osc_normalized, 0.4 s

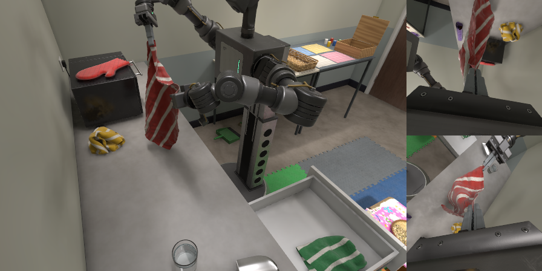R 542 71 1437, 8 58 -81, 47 70 54, 2. L 521 282 1296, 8 -89 -45, 100 8 4, 2. Camera 766 1016 1739, -33 -70 -63, -90 43 0

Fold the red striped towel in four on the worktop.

[0.089, -0.034, -0.051, 0.127, 0.218, -0.319, 1.00, 0.112, 0.132, 0.196, 0.147, -0.024, 0.055, 1.00]
